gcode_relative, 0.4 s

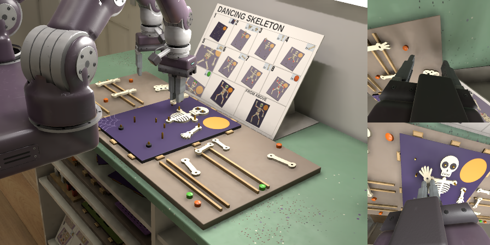R 487 48 70, -1 -1 -100, 37 -93 1, 9. L 560 288 58, -1 0 -100, 94 -34 -1, 71. Base. Camera -231 -925 610, 54 71 -46, 80 -60 2

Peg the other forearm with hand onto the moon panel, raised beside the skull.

T1 G91 G1 X23.5 Y32.7 Z-7.2 A0.1 B0.0 C-9.3 S0.0
